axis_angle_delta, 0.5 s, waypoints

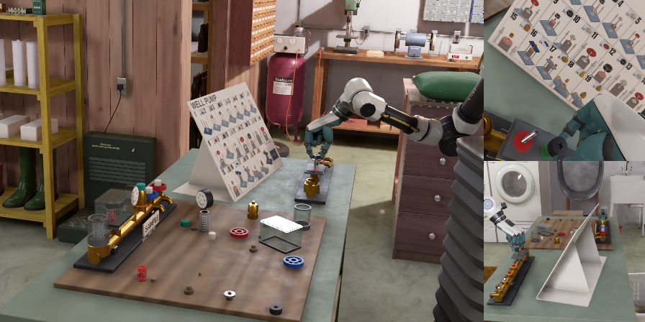R 446 -398 991, 0 1 -100, 93 -37 0, 4, tips 12 34 123, 16 61 125, 7 44 65, -10 41 58, -21 41 53. Base. Camera 731 1383 1482, -3 -96 -28, -100 2 4

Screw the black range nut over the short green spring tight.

position: 0.0 0.3 0.1; rotation: 0.00 0.00 -1.00 60.2; gripper: 0.0; thumb: 0.9 3.4 -1.7; index: 0.7 -3.5 -1.9; middle: 0.0 0.1 -0.3; ring: -0.1 0.2 -0.2; little: 0.0 0.1 -0.1
base: 0.0 0.0 0.0
